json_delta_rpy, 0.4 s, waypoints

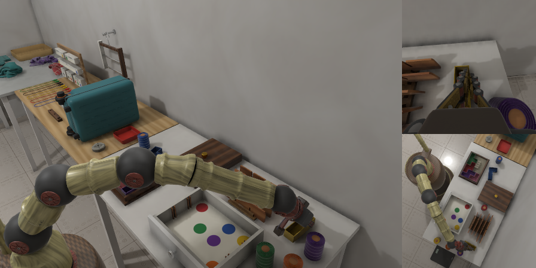R 730 -572 38, 61 -10 -78, -15 -99 0, 2. Base. Camera -39 -839 880, 60 60 -52, 68 -73 -6

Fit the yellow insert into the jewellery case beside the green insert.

{"arm": {"position": {"x": -2.3, "y": 7.9, "z": 99.7}, "rotation": {"roll": 0.1, "pitch": 0.2, "yaw": 0.0}, "grip": 0.00}, "base": {"forward": 0.2, "left": 0.2, "turn_left": 0.0}}
